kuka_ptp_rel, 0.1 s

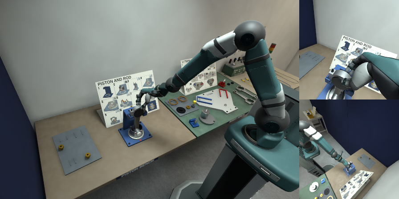R joints 61 30 118 -13 38, 369 -481 241, 43 -1 -90, 0 -100 1, 21, tips 16 28 124, 21 64 125, 4 64 124. Torso joints 796. Base. Camera 768 138 856, -47 -64 -61, -84 53 10

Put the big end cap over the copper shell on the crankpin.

PTP_REL {A1 -0.01, A2 0.03, A3 -0.05, A4 0.03, A5 0.00}
GRIP(34.8)
SET_thumb({thumb_x 0.0, thumb_y -3.9, thumb_z 0.0})
SET_index({index_x -0.1, index_y 3.9, index_z 0.0})
SET_middle({middle_x -0.1, middle_y 4.6, middle_z -0.1})
